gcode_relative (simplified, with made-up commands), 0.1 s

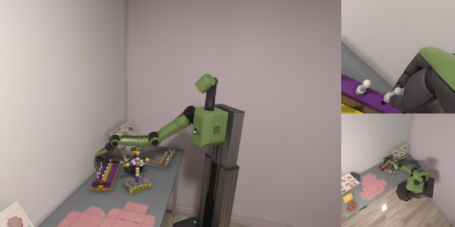R 687 -391 92, -2 -4 -100, 88 -47 0, 0, tips 15 36 124, 16 57 125, 7 44 66, -10 42 58. Base. Camera 879 1064 895, -44 -86 -26, -90 44 6

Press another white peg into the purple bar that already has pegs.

G91 G1 X-1.5 Y-1.0 Z-2.1
